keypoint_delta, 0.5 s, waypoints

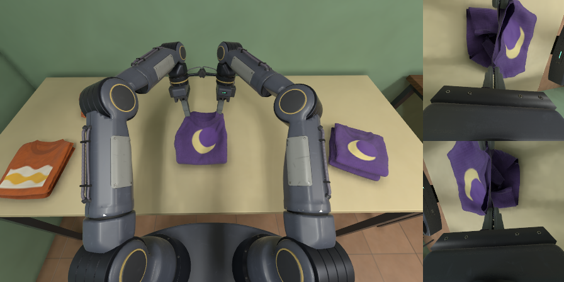R 30 551 535, -14 94 -30, 0 31 95, 2. L -98 552 534, 14 94 -31, 0 -31 -95, 3. Base. Head 0 54. Camera 680, 0 81 58, 100 0 0

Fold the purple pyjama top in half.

R500560533499496492499495482 L500560532500495492500494483 B500499500 E496500
